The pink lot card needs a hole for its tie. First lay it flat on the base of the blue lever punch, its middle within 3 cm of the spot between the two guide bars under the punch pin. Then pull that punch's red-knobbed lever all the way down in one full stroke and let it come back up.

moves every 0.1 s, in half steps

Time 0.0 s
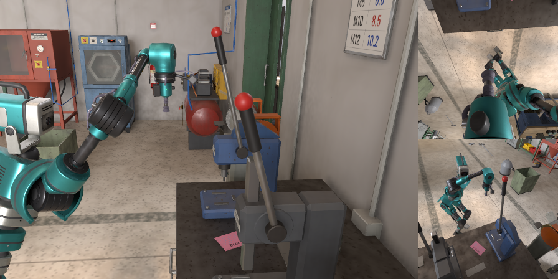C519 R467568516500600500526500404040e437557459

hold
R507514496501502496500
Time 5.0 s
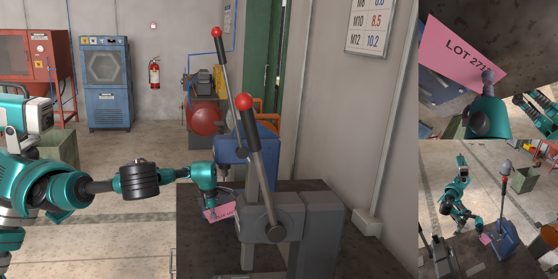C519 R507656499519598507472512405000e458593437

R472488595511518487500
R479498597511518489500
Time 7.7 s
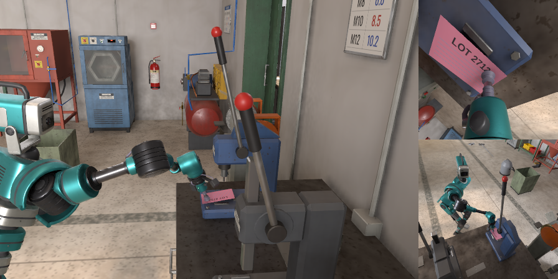C519 R502661533535593513454529416040e461590465

R479474485506500490500
R456448469513500480500
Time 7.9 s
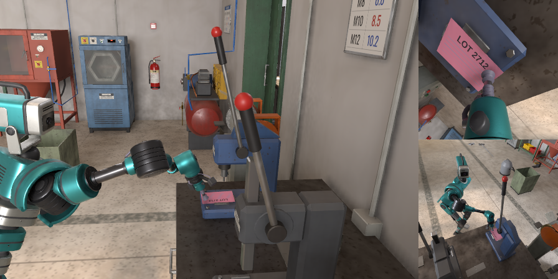C519 R499657531540590515456534417040e461588462

R441446460518500474500
R439460459517500472500
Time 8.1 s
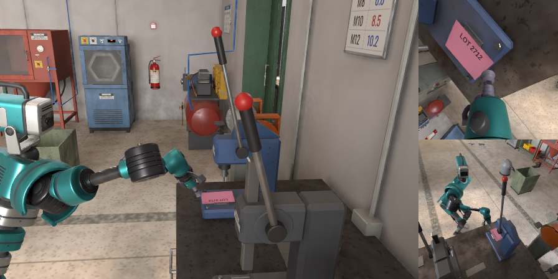C519 R493651526549584521460544419040e459587452

R442468464516500475500
R450474468514500477500e497532437
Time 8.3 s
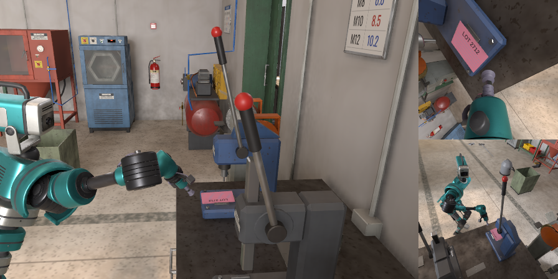C519 R486648522557578526465552422040e459589443

R462480475512500484500
R475486484508500490500
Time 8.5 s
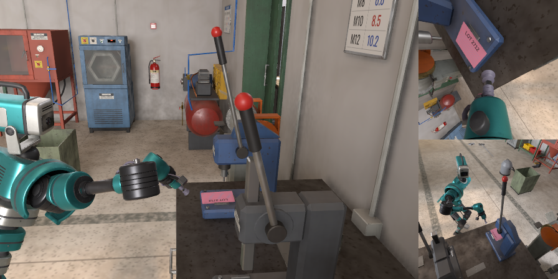C519 R482646520561573530468557425040e458593437

R487494491
R497498497499500498500
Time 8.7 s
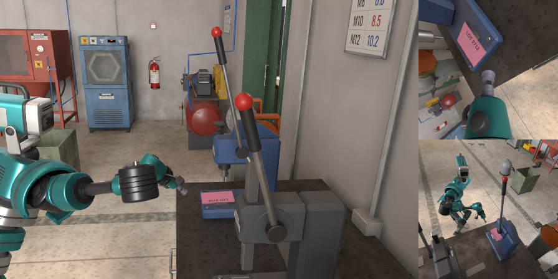C519 R481645519562572530469558425040e458594436

hold
hold
R501500502
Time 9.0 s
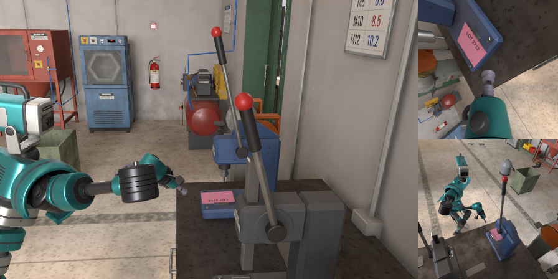C519 R481645519562572530469558425040e458593436

R507484509505502496500
R521442525518510489500
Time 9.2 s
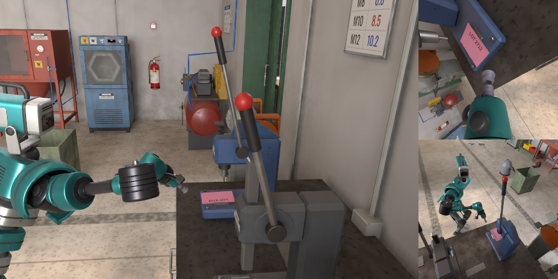C519 R483642521564570531469561427040e458593436

R536382546536520480500
R539316566558528471500
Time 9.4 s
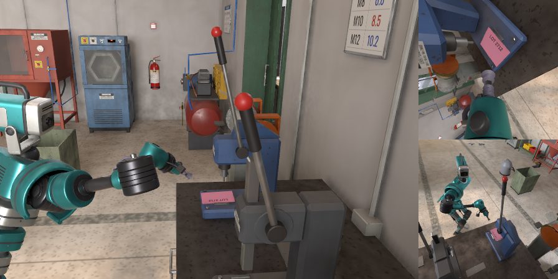C519 R487627527573558535469575441040e457589438

R525256574580530467500e483440536
R501214564597530469500e478436539
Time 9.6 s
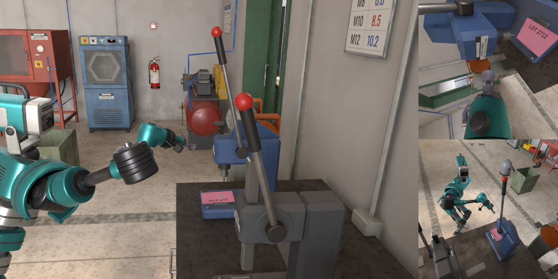C519 R489598535584535542474593473040e456582442

R480202539611530473500e472436541
R464220504621530479500e471444539
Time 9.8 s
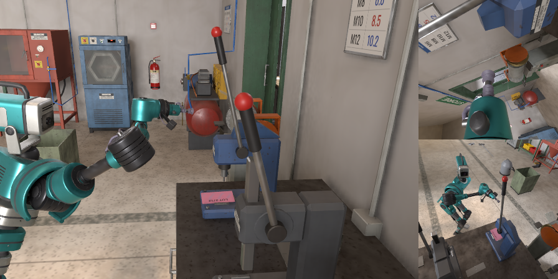C519 R486566538591509541482597517040e452575447

R458252468624528484500e475456536
R457292443620524492500e480468533
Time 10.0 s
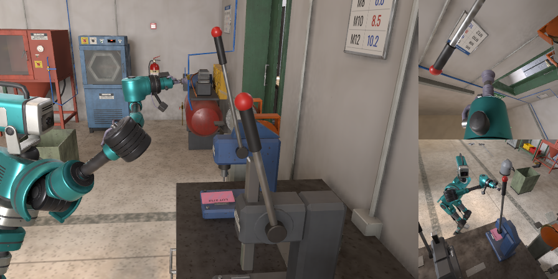C519 R482540533594488531491580560040e449570451

R459336435609518495500e484476531
R464376437593512497500e487480527
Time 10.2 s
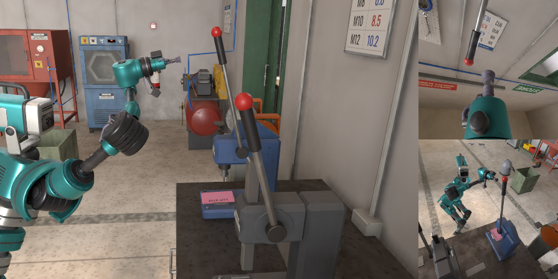C519 R477523526596477519495551586040e447567454

R472416450570508497500e489484520
R482452466545506498500e493492512
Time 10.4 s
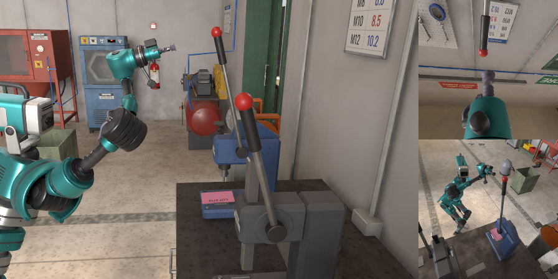C519 R474516521596473510498530595040e446565456

R493480483520502499500
hold
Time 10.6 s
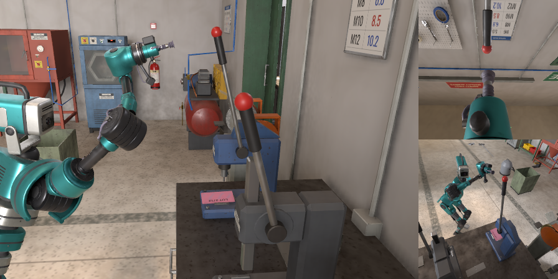C519 R474514520596473509498525597040e446565457

hold
hold
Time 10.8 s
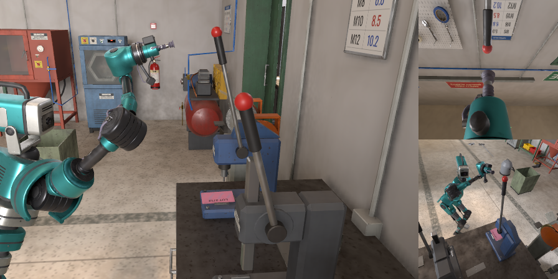C519 R474514520596472509498525597040e446565457

R528494503
R555484503
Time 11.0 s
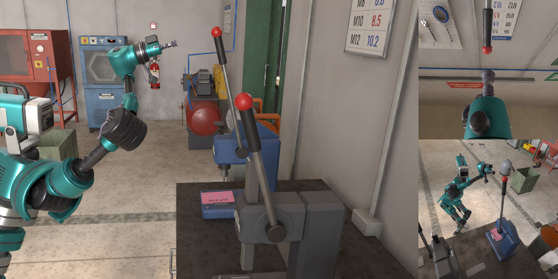C519 R478513520596472509498525597040e446565457

R568482504
R566482505
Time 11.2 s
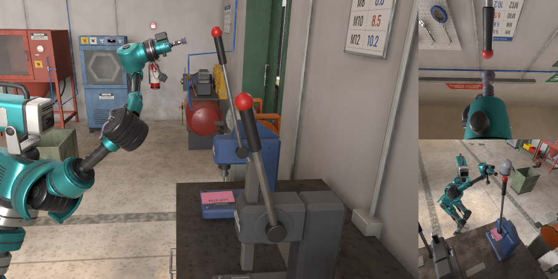C519 R485511520596473509499525597040e447566458

R563482503
R563482503
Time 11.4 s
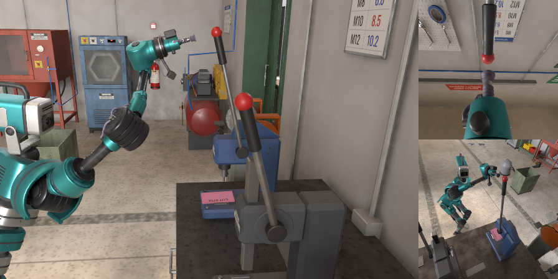C519 R492509521596473509499525597040e447566459

R557484503
R549486505500500500460
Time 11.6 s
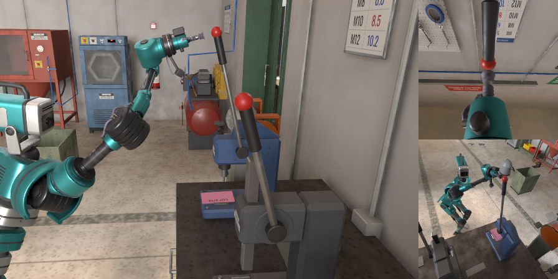C519 R498507521596473508499525597040e447566462

R534490503
R521494502
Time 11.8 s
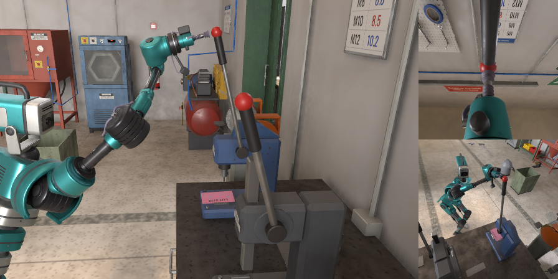C519 R502506521596473508499525597000e447566464

R515496502
R511498501
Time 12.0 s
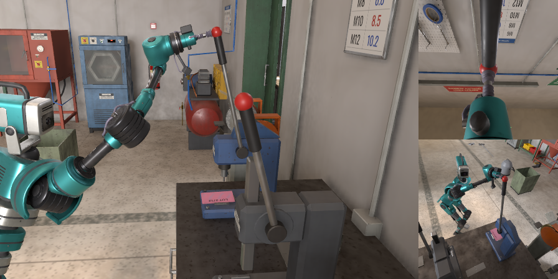C519 R503506522596473508499525597000e447566465

R506498500
R502498499
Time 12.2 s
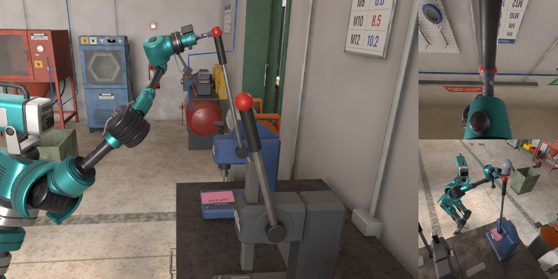C519 R504506522596473509498525597000e447566465

hold
hold
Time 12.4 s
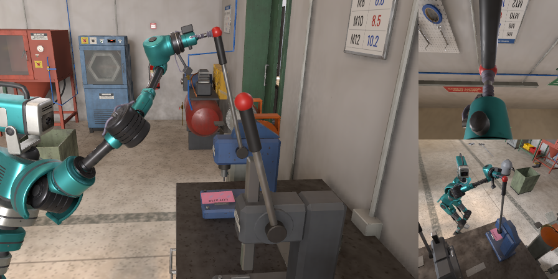C519 R504506522596473509498525597000e447566465

R479506498500500494500
R455514496503500487500
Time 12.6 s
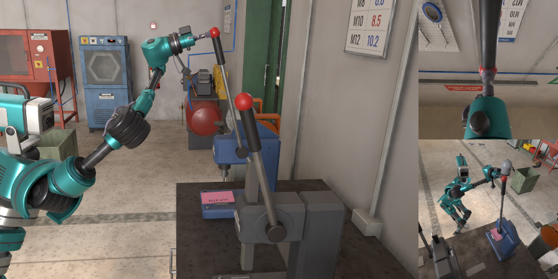C519 R501507521595470509499525597000e447566464

R434524493503500481500
R421532493502500477500
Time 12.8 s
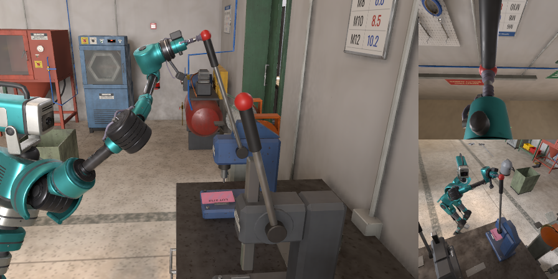C519 R493510521592462508501524597000e448568459

R412540491503500472500
R408548490502500470500e518526468
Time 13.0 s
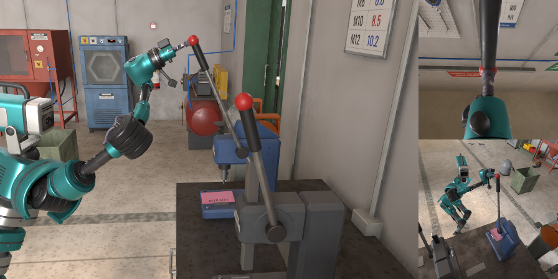C519 R483514520588453508504523597000e450570455

R407556493502500470500
R409562492504500470500
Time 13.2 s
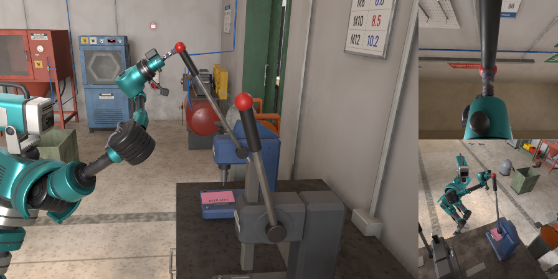C519 R473521519582443507506521597000e452573452

R413568493502500470500
R417572494502500470500
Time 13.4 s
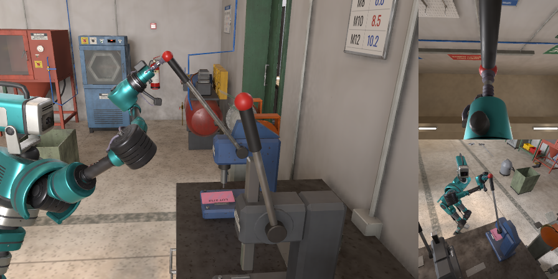C519 R463528518575434507508520598000e453575450

R421576493502502470500
R426582494504500470500
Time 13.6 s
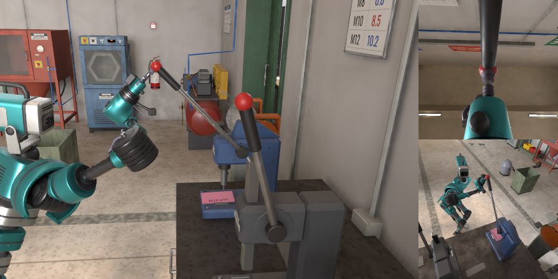C519 R455536517567426506511518598000e454576450

R430586494504500470500
R435590497502500470500e521530532
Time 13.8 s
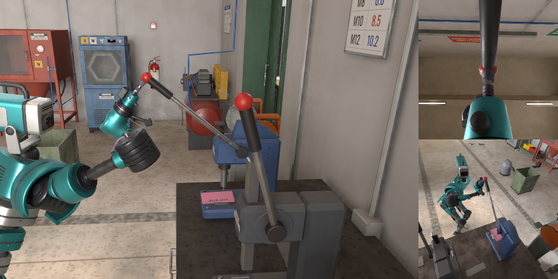C519 R447546517558419505512515598000e455578452

R441592498502500470500e537566544
R448594498502500470500e541588545
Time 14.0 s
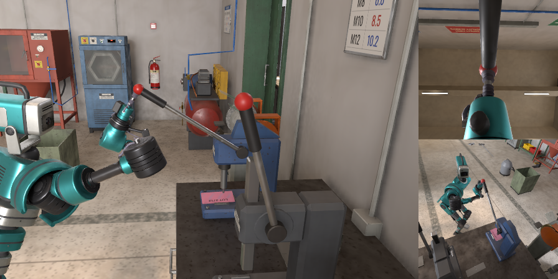C519 R441556516548413505513513598000e459584456

R454596498502502470500e532590541
R458598499503502472500e526578532
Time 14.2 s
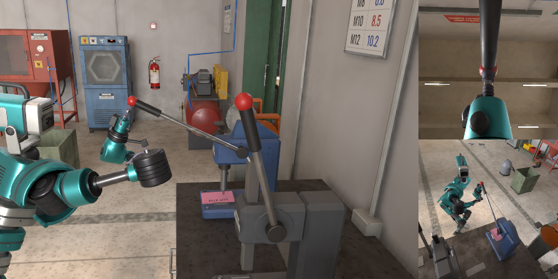C519 R436566516538408504515510598000e463594460

R466588499502502477500e514564527
R475574501500500479500e509548516
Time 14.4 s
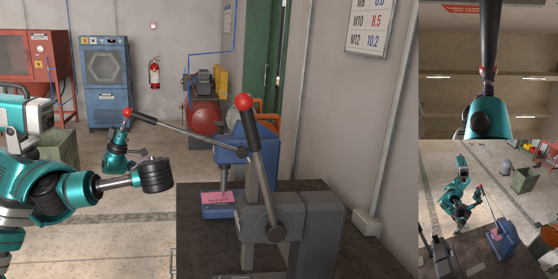C519 R433575515531405503516508598000e464601463

R484560500502500483500e507538511
R488546501501500487500e503530510
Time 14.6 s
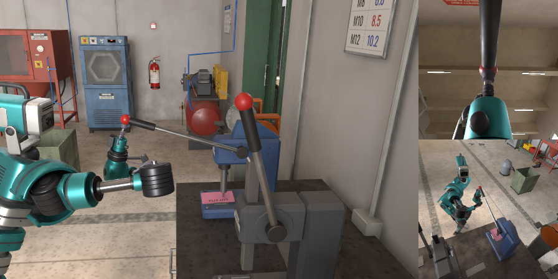C519 R431580515525403502516507598000e465605464

R494532502500502492500e500520508
R496520501e501514504
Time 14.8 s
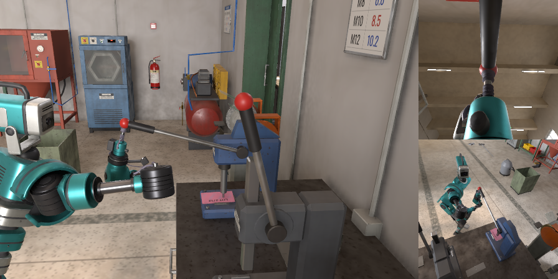C519 R431583515523403502517506598000e465607465

R499512502499500498500
R499510502499500498500
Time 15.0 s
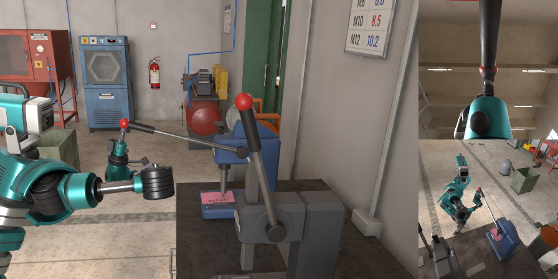C519 R431583515522402502516506598000e465608464

hold
hold
R505486503500502506500e501512498
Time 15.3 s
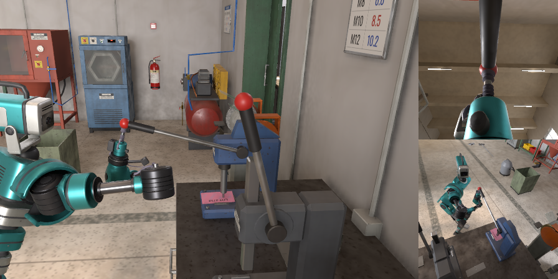C519 R431583515522402502516506598000e465608464

R513458503498502515500e502504491
R524430504498500521500e499484490
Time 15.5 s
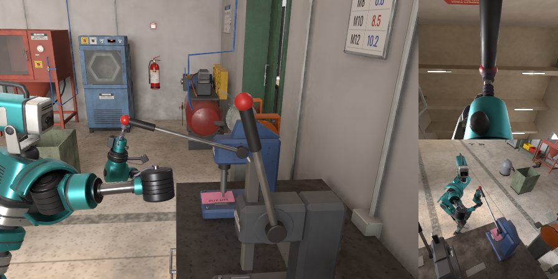C519 R432578515527404502516507598000e465608463

R533410506497500526500
R541402505497502528500
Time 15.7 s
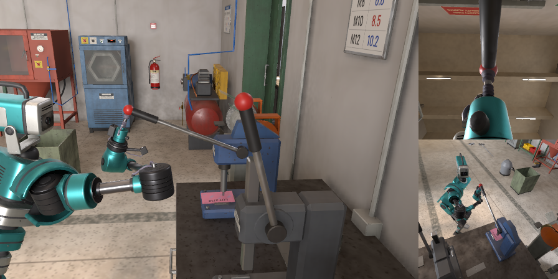C519 R435568516536407503515509598000e465605462

R547404506496502530500
R552406506496500530500
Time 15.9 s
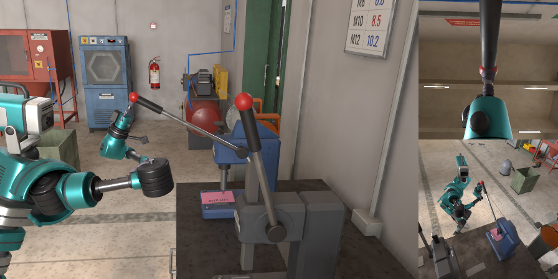C519 R440557516547412504514512598000e464601461

R556410507498500530500
R562412508498502530500
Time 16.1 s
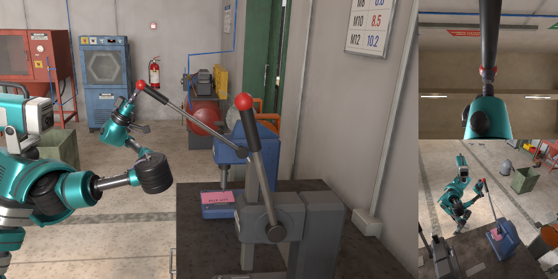C519 R446547517556418505513514598000e463597460

R567416509496502530500e493476504
R571420507496500530500e493476504
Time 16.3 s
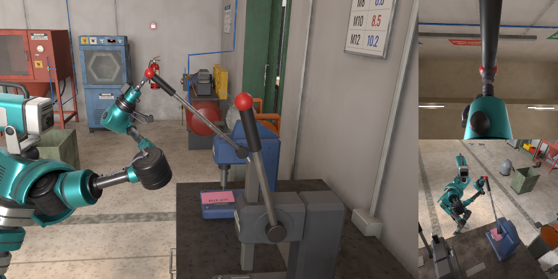C519 R454538517565425505511517598000e463594460

R575424508496500530500e489466499
R579428509498500530500e487464506
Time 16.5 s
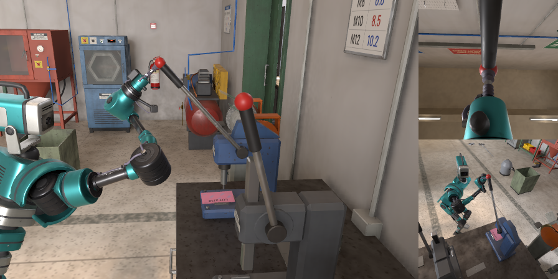C519 R462530518573432506509519598000e461590460

R583432508498500530500e488470516
R588438509498500530500
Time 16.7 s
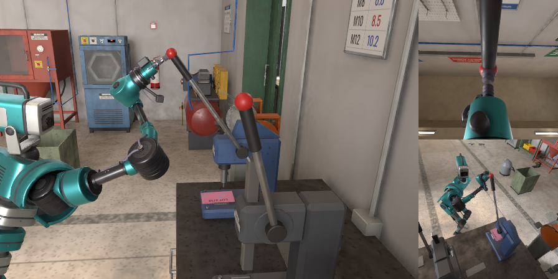C519 R471522519581441507507521598000e460587462

R590442510496500530500
R594448509496500530500
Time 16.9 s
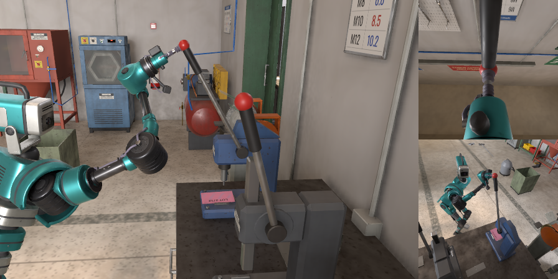C519 R481516520587451507504523597000e458584464

R594452509497500528500
R583464508499500525500
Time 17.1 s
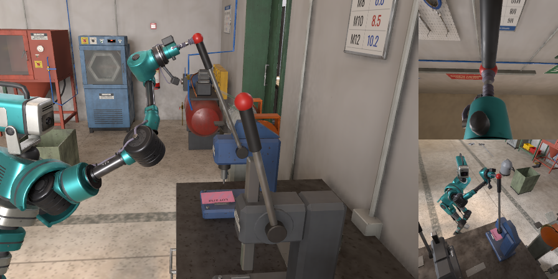C519 R491510520592460508502524597000e456580468

R566472507500500521500
R547482506498500515500
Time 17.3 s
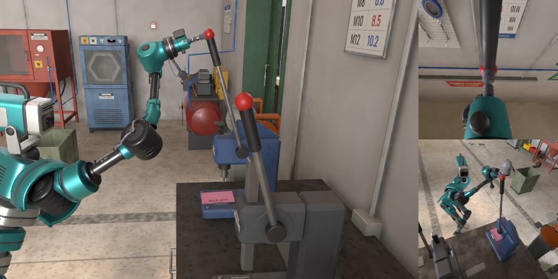C519 R499507521594468508500524597000e454577471

R530488504498500509530
R515494502499500504500
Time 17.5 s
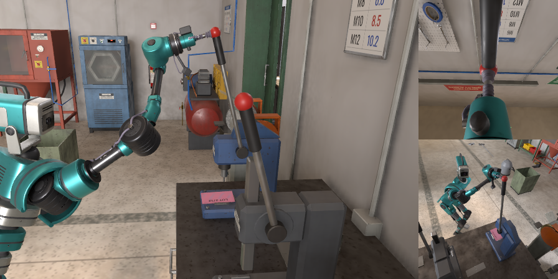C519 R503506522596472508499525597000e452575473

hold
R500498500
